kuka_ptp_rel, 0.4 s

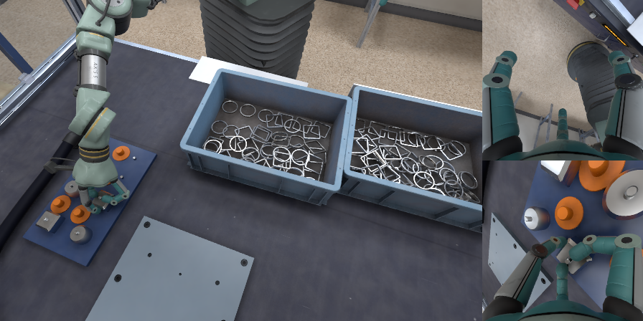R joints -26 100 -6 55 -97 45 28, 354 -887 30, 27 -52 -81, -37 72 -59, 10, tips 0 0 147, 17 9 108, -17 9 108. L joints 120 25 -94 89 -106 123 -68, 480 107 257, 0 0 -100, 0 -100 0, 142, tips 0 82 147, 71 -41 147, -71 -41 147. Torso joints 261. Base. Camera 755 -760 666, -36 33 -87, 67 74 0

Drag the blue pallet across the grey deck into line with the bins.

R: PTP_REL {A1 2.24, A2 -0.12, A3 -1.93, A4 1.07, A5 -1.27, A6 0.13, A7 1.14}
R: SET_thumb({thumb_x 0.0, thumb_y 1.1, thumb_z -0.8})
R: SET_middle({middle_x 1.0, middle_y 0.7, middle_z -0.1})
L: PTP_REL {A1 -0.10, A2 0.09, A3 0.02, A4 0.12, A5 -0.03, A6 -0.09, A7 0.08}
SET_torso({t1 0.8})
